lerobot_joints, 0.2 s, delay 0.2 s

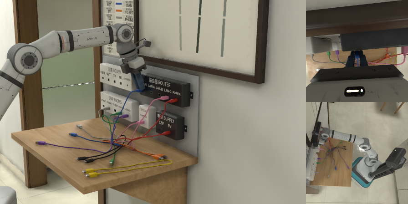R joints -36 30 55 0 74 -2, 604 402 221, 29 22 -93, 62 -78 1, 14. Torso joints 264. Base. Camera 754 -1305 564, -6 97 -23, 100 6 0
{"j1.pos": -36.4, "j2.pos": 30.1, "j3.pos": 55.5, "j4.pos": 0.4, "j5.pos": 73.6, "j6.pos": -2.1, "grip.pos": 13, "t1.pos": 263.8, "forward.pos": 0.0, "left.pos": 0.0, "turn_left.pos": 0.0}

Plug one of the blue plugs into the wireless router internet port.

{"j1.pos": -36.4, "j2.pos": 32.7, "j3.pos": 52.0, "j4.pos": 0.4, "j5.pos": 72.7, "j6.pos": -2.0, "grip.pos": 0, "t1.pos": 263.9, "forward.pos": 0.1, "left.pos": 0.0, "turn_left.pos": 0.0}
